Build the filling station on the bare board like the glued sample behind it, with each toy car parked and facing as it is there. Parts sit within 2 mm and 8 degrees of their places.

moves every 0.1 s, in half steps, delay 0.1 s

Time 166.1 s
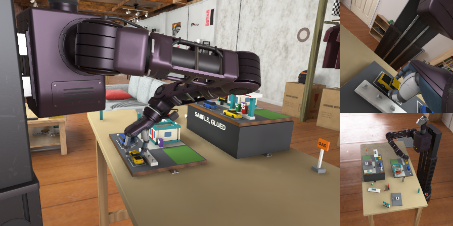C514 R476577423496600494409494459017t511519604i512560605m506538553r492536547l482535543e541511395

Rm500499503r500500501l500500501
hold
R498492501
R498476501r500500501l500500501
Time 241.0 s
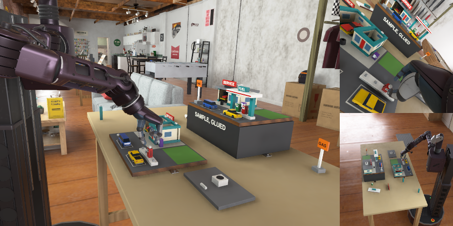C514 R487566423501600499593500536012t513522604i513557605m505537562r491534555l482533549e421502369

Rm500500501
Rt500499500i500502500
R510496494t500489500i500511500
R531492482
R556492466500498500500
R577494454
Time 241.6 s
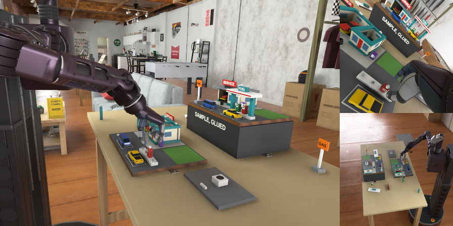C514 R490565422500600499593500536024t513514604i513565605m505537563r491534555l482533550e421502369

R594496442500498500500
R604496436500498500500
R608498431500498500500
R610500430
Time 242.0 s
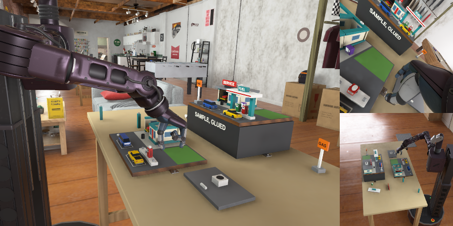C514 R506565411499600500593501538029t513511604i513568605m505537563r491534555l482533550e429503371

R603502434499498498500
R592504443499496498500
R573504454
R551508469
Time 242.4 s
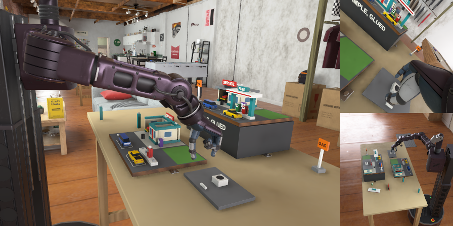C514 R526565398499600500592500539029t513511604i513568605m505537563r491534555l482533550e442506378

R530508480
R516506488
hold
hold
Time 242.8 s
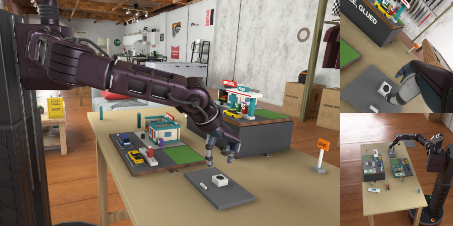C514 R534567393500600500592500540029t513511604i513568605m505537563r491534555l482533550e449508383

R499498503
hold
hold
R499522503e503504505
R499546503500498500500e511514512
